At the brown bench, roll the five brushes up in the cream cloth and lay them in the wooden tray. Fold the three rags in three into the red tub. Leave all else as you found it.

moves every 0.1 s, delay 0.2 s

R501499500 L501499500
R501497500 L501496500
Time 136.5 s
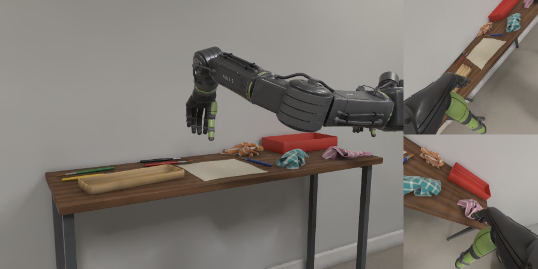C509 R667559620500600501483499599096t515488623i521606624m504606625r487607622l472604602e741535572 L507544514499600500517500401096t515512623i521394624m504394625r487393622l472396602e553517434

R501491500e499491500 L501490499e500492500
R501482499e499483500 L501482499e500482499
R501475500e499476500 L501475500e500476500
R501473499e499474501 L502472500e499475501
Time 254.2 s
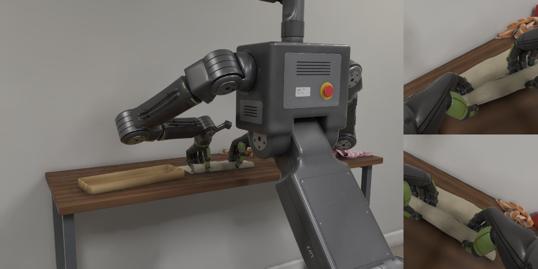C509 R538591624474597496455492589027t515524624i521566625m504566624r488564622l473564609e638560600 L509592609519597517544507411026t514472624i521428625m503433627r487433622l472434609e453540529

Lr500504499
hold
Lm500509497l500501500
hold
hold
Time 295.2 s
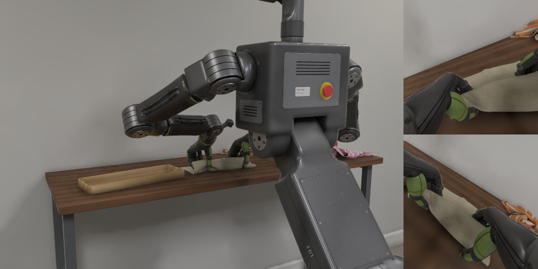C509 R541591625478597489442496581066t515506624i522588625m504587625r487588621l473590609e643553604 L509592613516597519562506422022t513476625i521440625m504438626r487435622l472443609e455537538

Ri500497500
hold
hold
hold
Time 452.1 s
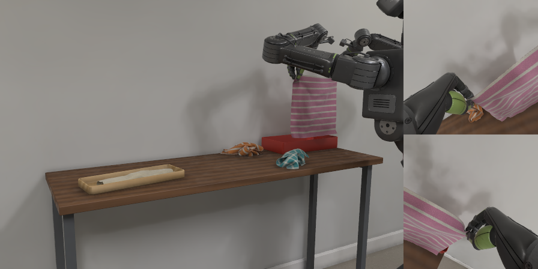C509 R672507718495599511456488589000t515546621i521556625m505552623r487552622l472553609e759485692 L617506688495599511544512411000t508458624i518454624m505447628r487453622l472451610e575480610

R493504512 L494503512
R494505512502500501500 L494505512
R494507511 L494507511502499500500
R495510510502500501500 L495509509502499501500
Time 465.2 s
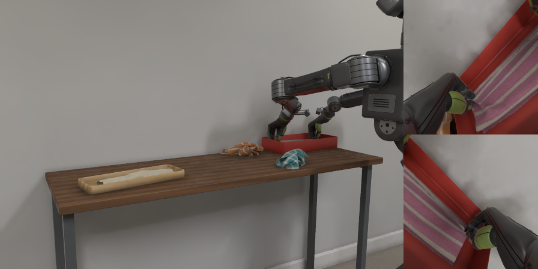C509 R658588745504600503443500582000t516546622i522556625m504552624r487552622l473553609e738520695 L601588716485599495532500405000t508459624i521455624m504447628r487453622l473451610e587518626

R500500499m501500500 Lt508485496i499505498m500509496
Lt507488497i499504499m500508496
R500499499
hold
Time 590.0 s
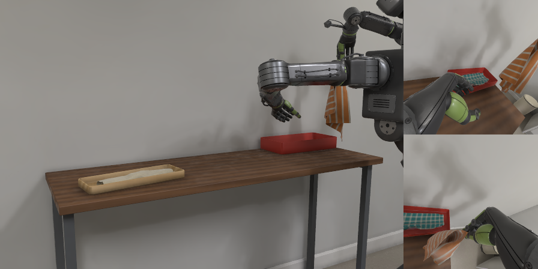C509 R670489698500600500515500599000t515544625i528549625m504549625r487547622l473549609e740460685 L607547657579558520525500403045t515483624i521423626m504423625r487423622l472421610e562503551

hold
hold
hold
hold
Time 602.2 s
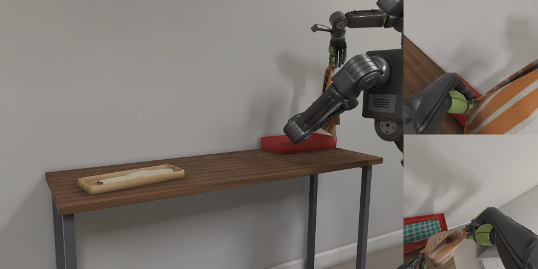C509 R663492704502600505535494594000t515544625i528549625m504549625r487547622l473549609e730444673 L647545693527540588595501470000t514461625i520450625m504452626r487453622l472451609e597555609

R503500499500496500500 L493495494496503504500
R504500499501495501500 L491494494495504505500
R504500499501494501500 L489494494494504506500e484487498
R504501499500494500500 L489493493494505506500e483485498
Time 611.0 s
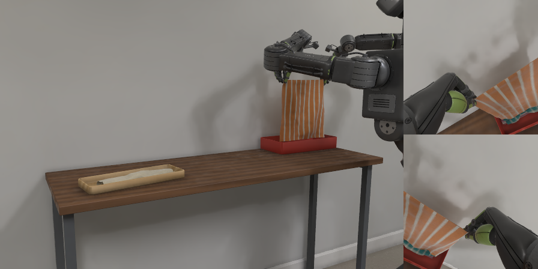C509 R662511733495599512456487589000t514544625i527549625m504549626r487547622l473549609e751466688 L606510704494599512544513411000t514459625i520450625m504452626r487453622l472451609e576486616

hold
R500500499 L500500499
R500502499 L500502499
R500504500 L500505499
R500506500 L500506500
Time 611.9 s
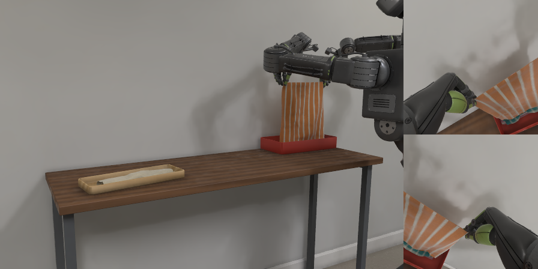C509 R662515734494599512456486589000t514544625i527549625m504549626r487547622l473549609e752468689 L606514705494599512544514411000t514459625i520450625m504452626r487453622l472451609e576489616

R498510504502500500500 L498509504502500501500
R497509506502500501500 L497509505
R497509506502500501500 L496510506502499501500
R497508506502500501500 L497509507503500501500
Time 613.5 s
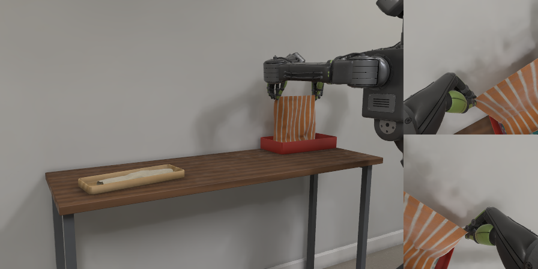C509 R656532747489597521457476587000t514544625i527549625m504549625r487547622l473549609e745477693 L599531718489597521543524413000t514459625i520450625m504452626r487453622l472451609e577499619

R497506505 L497505504
R498505503 L498504504501500501500e502501503
R499503503 L499503503e502500503
R499502501501500501500 L499502501e501500502
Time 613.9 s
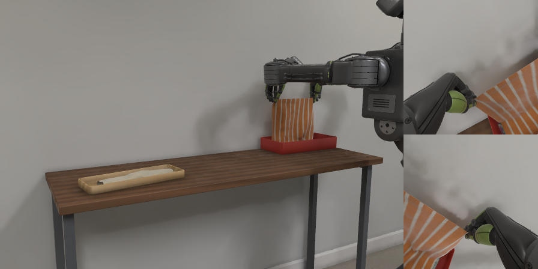C509 R654535750489597523457475587000t514544625i527549625m504549625r487547622l473549609e743479694 L598534720489597522543525413000t514459625i520450625m504452626r487453622l472451609e578501620

R500501500
hold
L500498499
hold
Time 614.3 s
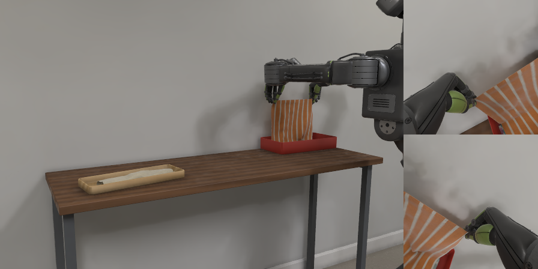C509 R654536751488597523457474587000t514544625i527549625m504549625r487547622l473549609e742479694 L598535721488597522543525413000t514459625i520450625m504452626r487453622l472451609e578501620

hold
hold
hold
hold
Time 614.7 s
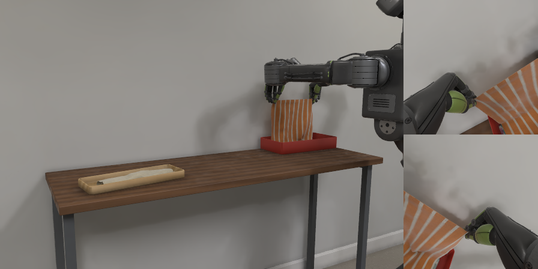C509 R654536751488597523457474587000t514544625i527549625m504549625r487547622l473549609e742479694 L598535721488597522543525413000t514459625i520450625m504452626r487453622l472451609e578501620

hold
hold
hold
hold
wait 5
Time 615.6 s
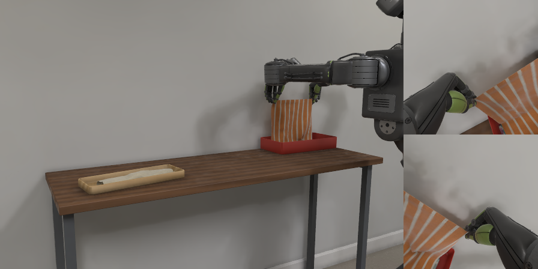C509 R654536751488597523457474587000t514544625i527549625m504549625r487547622l473549609e742479694 L598535721488597522543525413000t514459625i520450625m504452626r487453622l472451609e578501620

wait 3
L500500499501500500500
R500501499 L500501499
R500502499501500501500 L500502499502500501500
R500503499502500501500 L500502500
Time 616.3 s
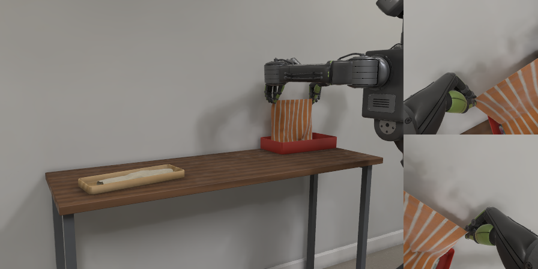C509 R654536751488597523457474587000t514544625i527549625m504549625r487547622l473549609e742480694 L598535721489597523543526413000t514459625i520450625m504452626r487453622l472451609e578501620

R500504499 L500504500502500501500
R501505499501500500500 L500505499
R501505498 L501506498
R501506497 L501506497
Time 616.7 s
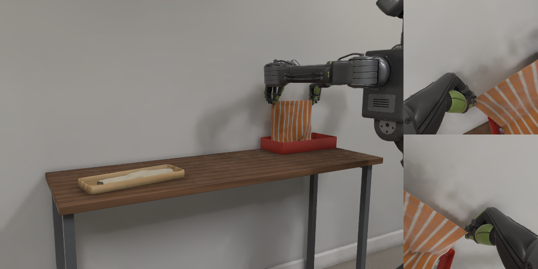C509 R654538751488596525458472586000t514544625i527549625m504549625r487547622l473549609e742481694 L598537721487596526543528414000t514459625i520450625m504452626r487453622l472451609e578503619

R502507496499500500500 L502507495
R503507494498500499500 L502507494499499499500
R504507492497500499500 L503507493497499498500
R504507492497500498500 L504507492497500498500
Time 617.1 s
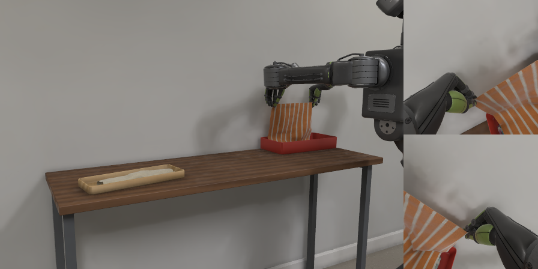C509 R654542750488596524457473586000t514544625i527549625m504549625r487547622l473549609e743483695 L598540720488596525543528414000t514459625i520450625m504452626r487453622l472451609e577504619

R504507492497499498500 L504508491497500499500
R504508491497499498500 L504508491497500499500
R505508490497500499500 L505508491497500498500
R505508490497500499500 L505508491497500498500
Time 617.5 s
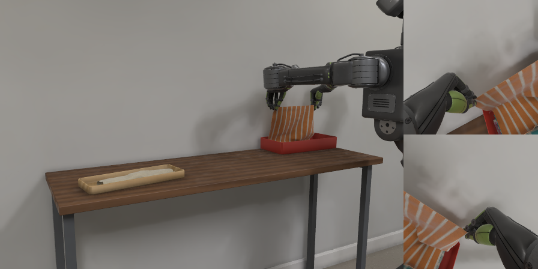C509 R656545747490597520456478587000t514544625i527549625m504549625r487547622l473549609e744483695 L600544717490597521544523413000t514459625i520450625m504452626r487453622l472451609e577506618

R505508490497500498500 L505508490496500498500
R505508490497500498500e499499500 L505508490496501499500
R505508490497500498500 L504508491497501499500
R504508491497500499500 L504509491497500498500
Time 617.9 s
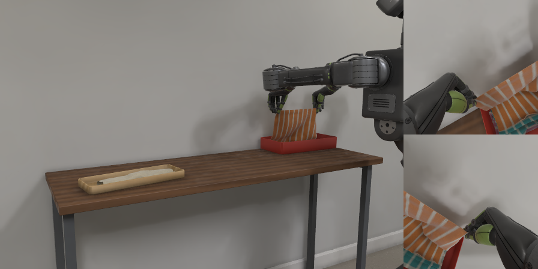C509 R658549743493599516456483588000t514544625i527549625m504549625r487547622l473549609e745484695 L602548713492598516545517412000t514459625i520450625m504452626r487453622l472451609e576507617

R505509490496500499500 L504509490497500498500
R505508490497500498500 L505508490497500499500
R504507491497500498500 L505508491497500499500e500500500
R504507492497500499500 L504507492497500499500
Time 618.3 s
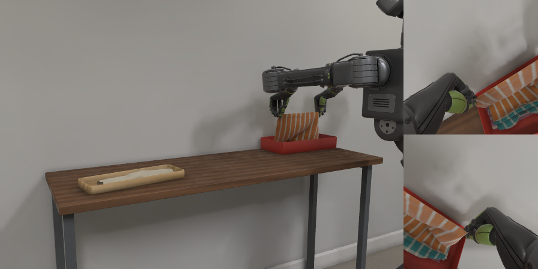C509 R660554739494599510456488589000t514544625i527549625m504549625r487547622l473549609e746484695 L603552709495599512544513411000t514459625i520450625m504452626r487453622l472451609e575509616

R504506493498500499500 L503505493498500499500
R503505493498500499500 L503505494498500499500
R502504495 L502504495499500499500
R502502496 L502502496499500499500
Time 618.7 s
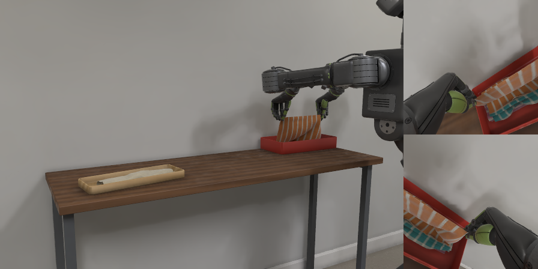C509 R662557736496600507456492589000t514544625i527549625m504549625r487547622l473549609e746485695 L605556706496600508545509411000t514459625i520450625m504452626r487453622l472451609e575509616

hold
L501499499
R500499499
L500499499
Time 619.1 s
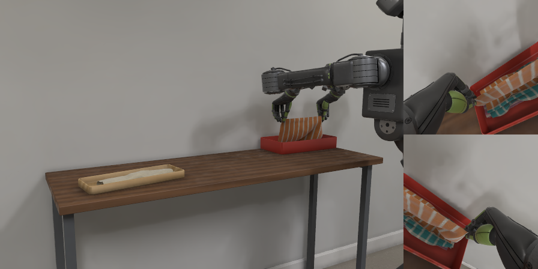C509 R662558735497600506456493589000t514544625i527549625m504549625r487547622l473549609e747486695 L606557705497600506545507411000t514459625i520450625m504452626r487453622l472451609e575509615

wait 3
R500497500 L500497500
R499494501501500499500 L499494500501500500500
R498492502 L499491501502500501500
R498490502502500500500 L498490502
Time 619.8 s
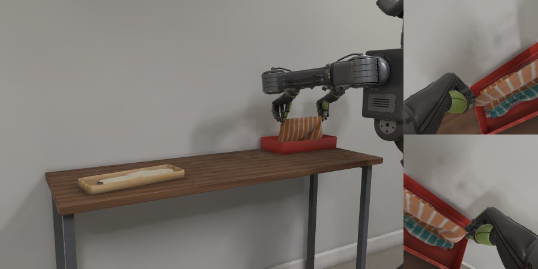C509 R662557735497600507456493589000t514544625i527549625m504549625r487547622l473549609e746485695 L606556705497600507545507411000t514459625i520450625m504452626r487453622l472451609e575509615

R498488504503500500500 L498488503501500501500
R498486505503500499500 L497486504502500501500
R497484505503500499500e494490498 L497484505503500501500
R496482505503500499500 L496482505503500502500
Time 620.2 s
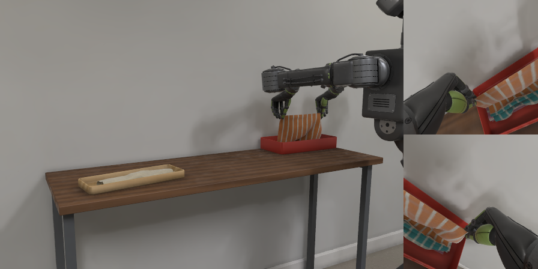C509 R661553737498599510456490589000t514544625i527549625m504549625r487547622l473549609e745484695 L604552707496599509545510411000t514459625i520450625m504452626r487453622l472451609e575507616

R496481506504500499500 L496481505502500502500
R496482506504500500500 L496481505503500502500
R497482506504500500500 L496482506503500502500e501490502
R497482506505501499500 L496482506503500501500
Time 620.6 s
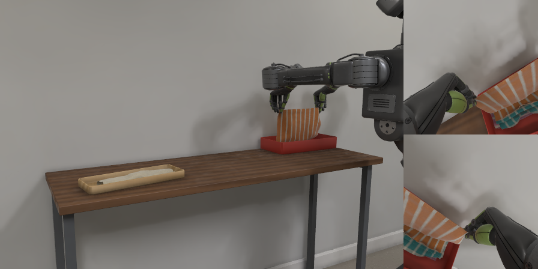C509 R659545740499599515456486588000t514544625i527549625m504549625r487547622l473549609e744480694 L603544710493599513544515412000t514459625i520450625m504452626r487453622l472451609e575505616

R497481506505501499500 L497481505503500501500
R496481506505500500500 L497481505504500502500
R496481505505500500500 L496482505504500502500
R497483505505500500500 L496483505504500502500
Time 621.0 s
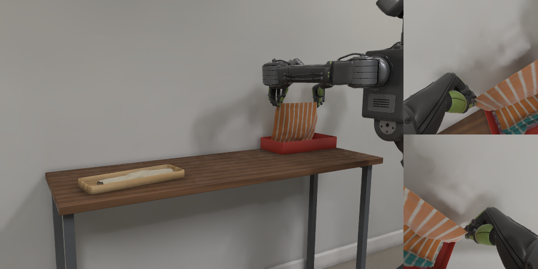C509 R658538744500598522456480588000t514544625i527549625m504549625r487547622l473549609e742477693 L601536713491598518544520413000t514459625i520450625m504452626r487453622l472451609e576501617

R497486505505500500500 L497486505504500502500
R497491505505501501500e494496499 L498490505505500502500
R497495505506501502500 L497494505505500503500
R498498505506500502500 L497498504506500503500
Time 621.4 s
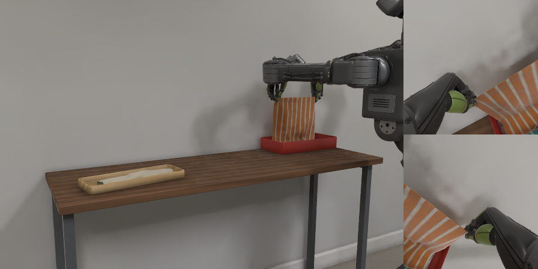C509 R656532747500596529457474586000t514544625i527549625m504549625r487547622l473549609e740475693 L599531716488596524543527414000t514459625i520450625m504452626r487453622l472451609e576500617

R498501504506500502500 L497501504506500503500
R498502504507500502500 L497503504506500504500
R498504504507500503500 L497504504506500504500
R498505505506500503500 L497505504507500503500
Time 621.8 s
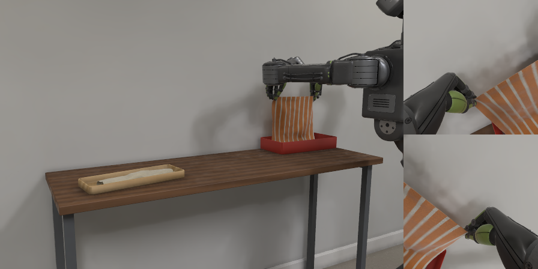C509 R655532749497592538458464583000t514544625i527549625m504549625r487547622l473549609e740476693 L598531719484593532542536417000t514459625i520451625m504452626r487453622l472451609e576501617

R498507505506500503500 L497506504506500503500
R497506505506500503500 L497506505506500503500
R498507504505500503500 L497506505506500503500
R498506504505500502500 L497506504505500502500
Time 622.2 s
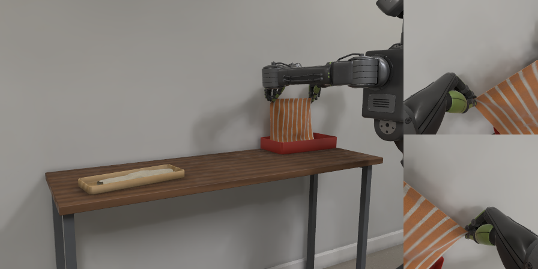C509 R653535752493588546460455580000t514544625i527549625m504549625r487547622l473549609e739480694 L596534722480589541540545420000t514460625i520451625m504452626r487453622l472451609e575505616

R499506503504500502500 L498505503504500502500e501504501
R499504502504500502500 L498505502504499502500
R499503502e495504501 L499502502
R499501501502500501500e497500500 L499502501502500501500
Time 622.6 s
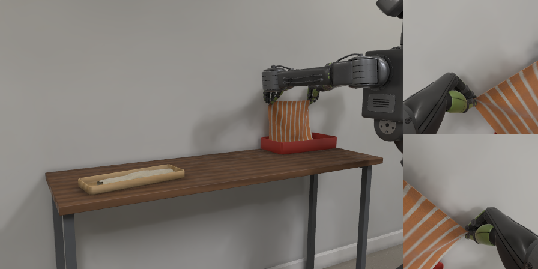C509 R652538754490585552461449577000t514544625i527549625m504549626r487547622l473549609e739484695 L595536724477586546538552424000t514460625i520451625m504452626r487453622l472451609e576508616

hold
R501499499
hold
hold
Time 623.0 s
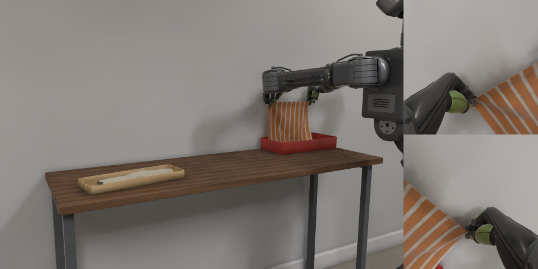C509 R652539755490584553462447576000t514544625i527549625m504549626r487547622l473549609e738484695 L595537725476585548538553424000t514460625i520451625m504452626r487453622l472451609e576508616

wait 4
R501500499 L501500499499500500500
R501501499499500500500 L501501499
R501502499498500499500 L501502499498500499500
R501502498497500499500 L501503498497500498500
R501503497496500499500 L502503497496500498500
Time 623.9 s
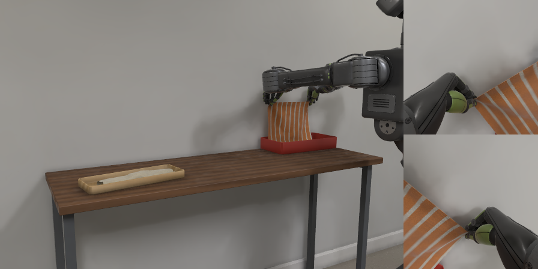C509 R652539755490585552462448577000t514544625i527549625m504549626r487547622l473549609e738484695 L595538725476585547538552424000t514460625i520451625m504452626r487453622l472451609e576508617

R502504496496499498500 L502504496496500498500
R503504495495499498500 L503504495495501498500
R503504494495500498500 L503504494495501497500
R503503493495500498500 L503503494495500497500
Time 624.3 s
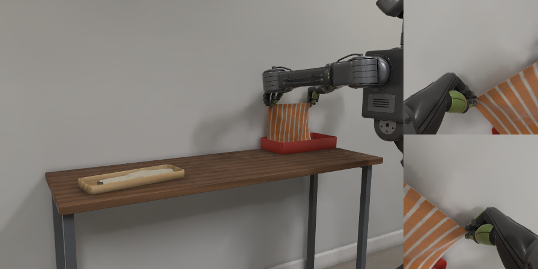C509 R653542754492588547460454579000t514544625i527549625m504549626r487547622l473549609e738484695 L596540724479589541540546421000t514460625i520451625m504452626r487453622l472451609e576508617

R503504492494499498500 L504504493495500497500
R504504493494499498500 L504504493494500497500
R504505493494500498500 L504505492494500497500
R504507492494500498500 L505507492495500498500
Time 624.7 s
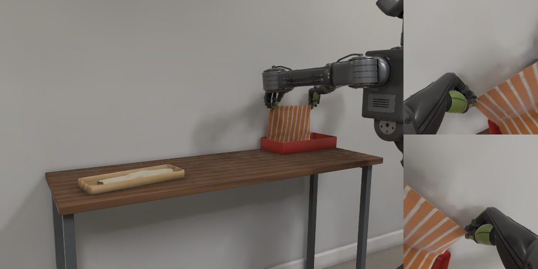C509 R654544751494592539458462583000t514544625i527549625m504549626r487547622l473549609e739483695 L597543721483593534541538417000t514459625i520451625m504452626r487453622l472451609e576507617

R505508491495500497500 L505509491495500498500
R505508490495500497500 L505509491494500497500
R505508490494500498500e499498500 L505508491494500497500e499497501
R505508491494500498500 L505508491495500497500
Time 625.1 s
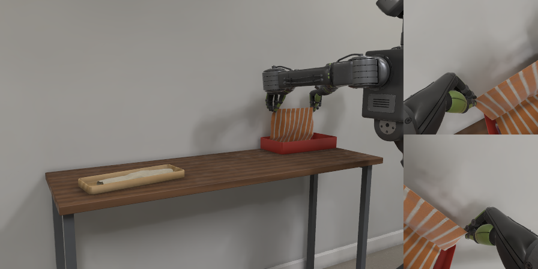C509 R656548747498595531457471585000t514544625i527549625m504550626r487547622l473549609e739483695 L599546717487596526543529414000t514459625i520450625m504452626r487453622l472451609e576508617

R505509491494500498500 L505508491495500497500
R505509490494500498500 L505509490495500497500
R505509490495500498500 L505509490495500498500
R505510490495500498500 L505510489495500498500
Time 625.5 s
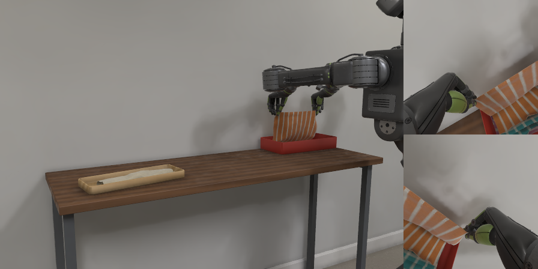C509 R658552743500597523456480588000t514544625i527549625m504550626r487547622l473549609e740483695 L601551713491598518544520412000t514459625i520450625m504452626r487453622l472451609e576508617

R506511489495500498500 L505511489495500498500
R506510489496500499500 L505511489496500498500
R505510490497500499500 L505510490497500498500
R504508491497500499500 L504508491497500498500
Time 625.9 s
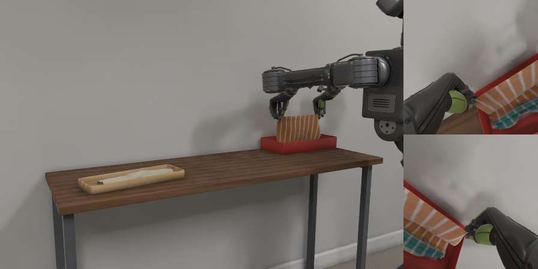C509 R660557739503599515456487589000t514544625i527549625m504550626r487547622l473549609e741484695 L603556709494599511544513411000t514459625i520450625m504451626r487453622l472451609e575509616

R504506493497500499500e499500500 L504506493497500499500
R503504495498500499500 L503504495498500499500
R502502496 L502503496
R501501497499500500500 L501501497
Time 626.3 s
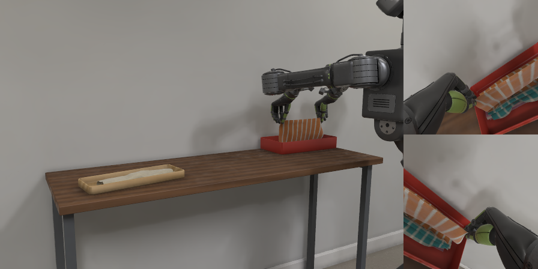C509 R662561736505599511456492589000t514544625i527549625m504550626r487547622l473549609e741485695 L605559706496600507545508411000t514459625i520450625m504451626r487453622l472451609e575511615

R501500498
hold
hold
hold
